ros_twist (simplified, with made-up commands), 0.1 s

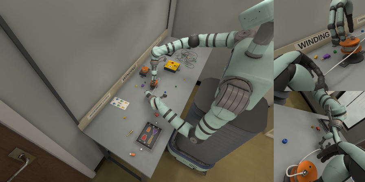R 496 5 84, -1 2 -100, -35 94 2, 60, tips 13 3 105, 18 75 106, 3 76 106. L 468 123 28, 14 -53 -84, -95 17 -26, 0, tips 15 -32 90, 16 -44 91, 6 -37 57. Base. Camera 163 737 906, 36 -52 -77, -85 -53 -3

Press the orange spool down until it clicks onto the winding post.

right_twist: {linear: {x: -0.001, y: -0.002, z: 0.015}, angular: {x: 0.28, y: 0.20, z: -0.51}}
right_gripper: {position: 0.060}
right_thumb: {thumb_x: 0.000, thumb_y: 0.000, thumb_z: 0.000}
right_index: {index_x: 0.000, index_y: 0.000, index_z: 0.000}
right_middle: {middle_x: 0.000, middle_y: 0.000, middle_z: 0.000}
left_twist: {linear: {x: 0.000, y: 0.000, z: 0.000}, angular: {x: 0.00, y: 0.00, z: 0.00}}
left_gripper: {position: 0.000}
left_thumb: {thumb_x: 0.000, thumb_y: 0.000, thumb_z: 0.000}
left_index: {index_x: 0.000, index_y: 0.000, index_z: 0.000}
left_middle: {middle_x: 0.000, middle_y: 0.000, middle_z: 0.000}
cmd_vel: {linear: {x: 0.000, y: 0.000}, angular: {z: 0.00}}
